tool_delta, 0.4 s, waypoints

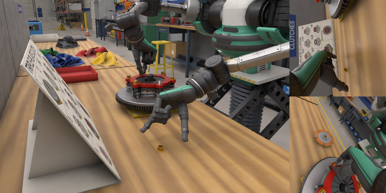R -10 223 967, 1 100 -1, 54 0 84, 1, tips 16 36 124, 16 58 126, 6 45 63, -10 43 55, -22 42 50. L 45 301 585, -31 72 -62, 90 0 -44, 71, tips 16 12 123, 15 -104 124, 6 -44 74, -10 -40 66, -22 -39 60. Base. Camera 342, 0 32 95, 100 1 0

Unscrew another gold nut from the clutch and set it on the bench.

R499500500500500509502t500499500i500501500m500500500r500500500l501499501 L458500457500500500474t499479501i500513501m500500499r500500499l500500500 B500500500
